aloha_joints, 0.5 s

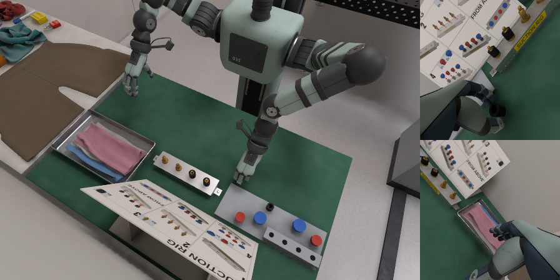R joints 156 56 56 129 72 -7 -21, 430 -247 176, -1 0 -100, 100 1 -1, 81, tips 12 -11 103, 18 88 105, 4 90 105, -11 90 102. L joints 137 28 34 126 41 21 -5, 481 180 18, 1 0 -100, -100 -2 -1, 31, tips 12 -18 104, 20 -61 105, 5 -62 105, -9 -34 55. Torso joints 617. Base. Camera 832 267 802, -45 -27 -85, -51 86 -1
[2.384, 0.495, 0.586, 2.207, 0.720, 0.361, -0.080, 0.38, 0.012, -0.018, 0.104, 0.020, -0.061, 0.105, 0.005, -0.062, 0.105, -0.009, -0.034, 0.055, 2.726, 0.977, 0.972, 2.259, 1.263, -0.121, -0.363, 1.00, 0.012, -0.011, 0.103, 0.018, 0.088, 0.105, 0.004, 0.090, 0.105, -0.011, 0.090, 0.102, 0.617, 0.000, 0.000, 0.000]

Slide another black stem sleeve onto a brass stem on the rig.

[2.378, 0.488, 0.589, 2.205, 0.720, 0.365, -0.073, 0.27, 0.013, -0.023, 0.104, 0.020, -0.054, 0.105, 0.005, -0.056, 0.105, -0.009, -0.034, 0.055, 2.726, 0.977, 0.972, 2.259, 1.263, -0.121, -0.363, 1.00, 0.012, -0.011, 0.103, 0.018, 0.089, 0.104, 0.004, 0.089, 0.105, -0.011, 0.090, 0.102, 0.617, 0.000, 0.000, 0.000]
